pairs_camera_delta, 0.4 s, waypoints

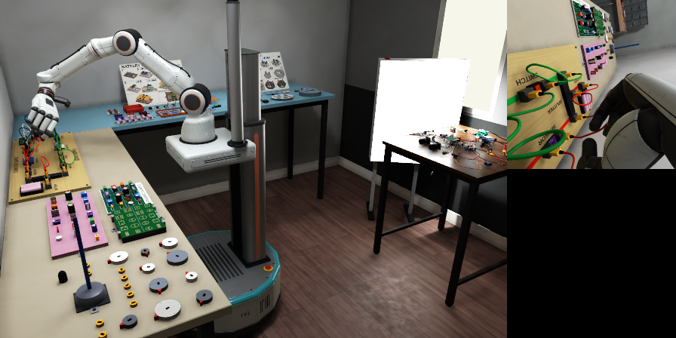R -895 -118 1684, -42 90 -12, 70 23 -68, 4, tips 25 49 155, 25 86 157, 8 61 106, -14 57 94, -30 55 84. Base. Camera 1516, -2 -92 -39

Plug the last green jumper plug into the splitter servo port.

position x=+48 y=-81 z=+17 rotation rx=-0.9 ry=+9.8 rz=+8.6 grip=+14 thumb thumb_x=-1 thumb_y=-10 thumb_z=+0 index index_x=-1 index_y=+9 index_z=+0 middle middle_x=+0 middle_y=+0 middle_z=+0 ring ring_x=+0 ring_y=+0 ring_z=-1 little little_x=+0 little_y=+0 little_z=+0 | base forward=+0 left=+0 turn_left=+0.0
